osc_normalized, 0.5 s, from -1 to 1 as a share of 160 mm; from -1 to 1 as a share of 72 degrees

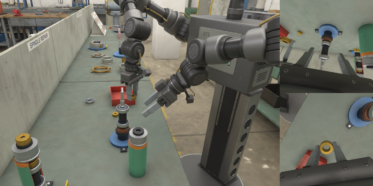R 477 -135 934, 0 0 -100, 90 43 0, 37. L 523 42 974, 55 -44 -71, 63 77 0, 70. Base. Camera 909 569 1353, -50 -75 -44, -84 55 2

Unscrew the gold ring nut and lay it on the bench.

[-0.085, -0.092, -0.461, 0.001, 0.000, -0.252, 0.99, 0.352, -0.291, 0.002, 0.000, 0.000, 0.000, -0.28, 0.000, 0.000, 0.000]
